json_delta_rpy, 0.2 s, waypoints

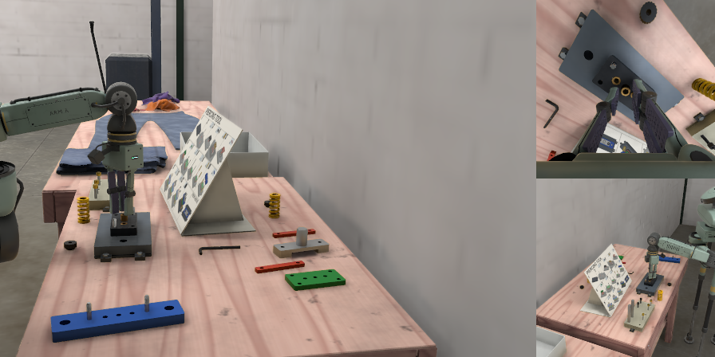R 575 250 81, 0 0 -100, -28 96 0, 22. Base. Camera 79 -1001 497, 56 79 -25, 82 -58 4

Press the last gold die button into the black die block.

{"arm": {"position": {"x": -0.3, "y": 0.2, "z": 0.4}}, "base": {"forward": 0.1, "left": 0.0, "turn_left": 0.0}}
